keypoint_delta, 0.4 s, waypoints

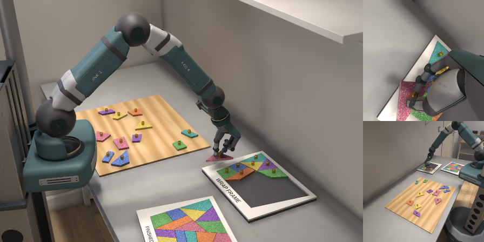R 105 918 1498, -30 94 -13, 88 33 34, 3, tips 20 25 125, 23 46 119, 5 40 64. Base. Camera 985, -2 46 89, 100 4 0

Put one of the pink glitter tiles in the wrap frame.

R600509430499501514493498506t501509498i498496498m500500500 B500500500
